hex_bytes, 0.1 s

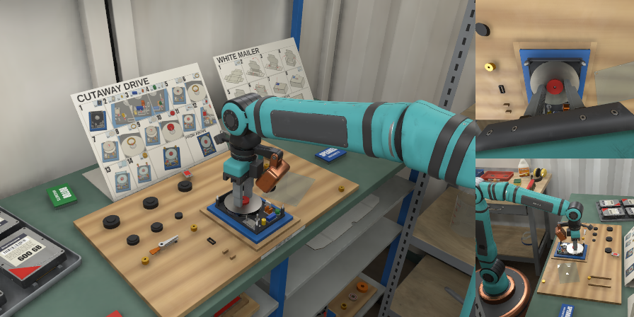R 20 583 805, 0 100 0, 54 0 84, 37. Base. Camera 647, 1 51 86, 100 -1 0

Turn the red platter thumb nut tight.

7FF8037FB8027FE5D7AA5800800800
